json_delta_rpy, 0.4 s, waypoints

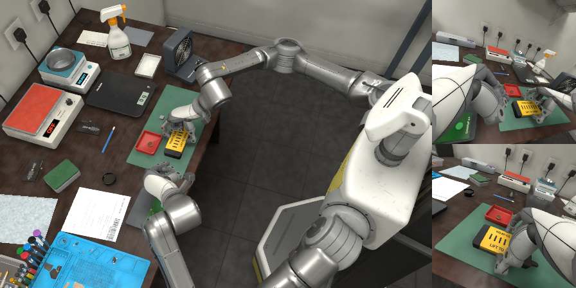R 641 89 22, -7 32 -94, 98 22 1, 34, tips 14 16 125, 16 85 127, 7 49 68, -11 46 60. L 581 229 117, 24 -78 -57, -96 -29 0, 0, tips 23 -48 87, 19 -52 135, 6 -47 80, -11 -44 71. Camera 191 632 1109, 26 -46 -85, -86 -51 1

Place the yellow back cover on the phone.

{"right": {"position": {"x": 0.2, "y": -0.2, "z": -16.4}, "rotation": {"roll": -0.1, "pitch": 0.2, "yaw": 0.0}, "grip": 0.18, "thumb": {"thumb_x": -2.0, "thumb_y": 15.0, "thumb_z": -2.0}, "index": {"index_x": 2.6, "index_y": -15.7, "index_z": -3.1}, "middle": {"middle_x": 0.0, "middle_y": 0.0, "middle_z": -0.1}, "ring": {"ring_x": 0.0, "ring_y": -0.5, "ring_z": 0.1}}, "left": {"position": {"x": 0.6, "y": 0.2, "z": -0.6}, "thumb": {"thumb_x": 0.4, "thumb_y": 0.0, "thumb_z": 0.1}, "index": {"index_x": -0.1, "index_y": -0.5, "index_z": -0.2}, "middle": {"middle_x": 0.0, "middle_y": 0.0, "middle_z": -0.1}, "ring": {"ring_x": 0.0, "ring_y": 0.0, "ring_z": 0.7}}}
